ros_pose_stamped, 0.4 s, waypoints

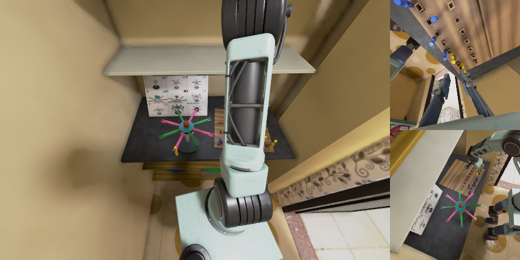R 351 -313 183, -22 -33 -92, 83 -55 0, 30. Camera -8 118 752, 59 -13 -80, -22 -98 0
pose: {position: {x: 0.3511, y: -0.3130, z: 0.1827}, orientation: {x: 0.863, y: 0.462, z: -0.180, w: 0.097}}
gripper: {position: 0.0297}

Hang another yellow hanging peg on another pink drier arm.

pose: {position: {x: 0.3492, y: -0.3226, z: 0.1408}, orientation: {x: 0.862, y: 0.464, z: -0.180, w: 0.101}}
